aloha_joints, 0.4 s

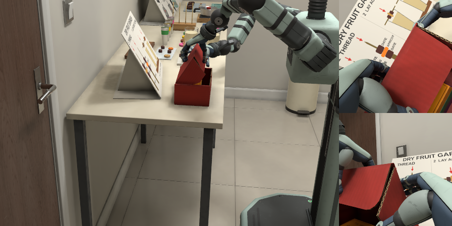R joints 106 56 33 119 -46 2 -50, 489 -88 129, 14 92 -35, 86 6 51, 81, tips 13 -11 103, 18 89 104, 3 89 106, -11 89 102. L joints 130 15 69 108 61 3 -11, 494 5 154, 0 0 -100, -97 26 0, 61, tips 13 -2 104, 17 -76 106, 3 -75 105, -10 -76 102. Torso joints 670. Base. Camera 377 1746 702, 11 -91 -41, -99 -13 1
[2.264, 0.266, 1.210, 1.884, 1.064, 0.051, -0.189, 0.76, 0.013, -0.002, 0.104, 0.017, -0.076, 0.106, 0.003, -0.075, 0.105, -0.010, -0.076, 0.102, 1.843, 0.975, 0.571, 2.073, -0.800, 0.042, -0.876, 1.00, 0.013, -0.011, 0.103, 0.018, 0.089, 0.104, 0.003, 0.089, 0.106, -0.011, 0.089, 0.102, 0.670, 0.000, 0.000, 0.000]

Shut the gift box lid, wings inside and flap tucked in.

[2.267, 0.259, 1.206, 1.920, 1.066, 0.107, -0.148, 0.71, 0.012, -0.006, 0.105, 0.017, -0.075, 0.105, 0.003, -0.075, 0.105, -0.010, -0.076, 0.102, 1.996, 1.136, 0.487, 2.095, -0.708, -0.092, -0.836, 1.00, 0.013, -0.011, 0.103, 0.018, 0.089, 0.104, 0.003, 0.089, 0.106, -0.011, 0.089, 0.102, 0.670, 0.000, 0.000, 0.000]
